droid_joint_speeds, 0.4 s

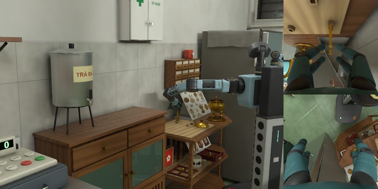R joints 46 102 7 137 139 -116 -36, 218 -299 371, 0 0 -100, 0 100 0, 112, tips 19 -66 131, 19 66 131, -19 66 131, -19 -66 131. L joints 95 67 -117 64 -28 58 3, 570 399 127, 38 -61 -70, 85 52 0, 27, tips 19 22 131, 19 -22 131, -19 -22 131, -19 23 131. Torso joints 610. Base. Camera -1698 1624 676, 92 -36 -17, -37 -93 0

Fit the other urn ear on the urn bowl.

[0.00, 0.00, 0.00, 0.00, 0.00, 0.00, 0.00, 0.00, 0.000, 0.000, 0.000, 0.000, 0.000, 0.000, 0.000, 0.000, 0.000, 0.000, 0.000, 0.000, -0.16, -0.15, 0.03, -0.07, 0.10, -0.13, -0.03, 0.84, 0.000, -0.014, 0.000, 0.000, 0.011, 0.000, 0.000, 0.012, 0.000, 0.000, -0.012, 0.000, 0.000, 0.000, 0.000, 0.000]
